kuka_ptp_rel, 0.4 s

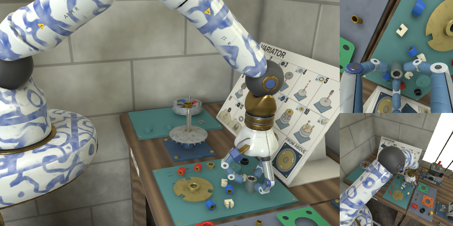R joints 26 50 8 87 -9 44 -106, 556 -182 830, 0 0 -100, -5 100 0, 36, tips 0 -26 133, 22 13 132, -22 13 132. Torso joints 544. Base. Camera 205 -702 1265, 26 88 -40, 96 -29 0

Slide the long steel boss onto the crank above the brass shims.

PTP_REL {A1 -0.03, A2 0.33, A3 -0.05, A4 0.15, A5 -0.07, A6 -0.49, A7 0.07}
GRIP(33.1)
SET_thumb({thumb_x 0.0, thumb_y 3.0, thumb_z 0.0})
SET_index({index_x -1.6, index_y -0.3, index_z 0.1})
SET_middle({middle_x 1.6, middle_y -1.2, middle_z 0.0})
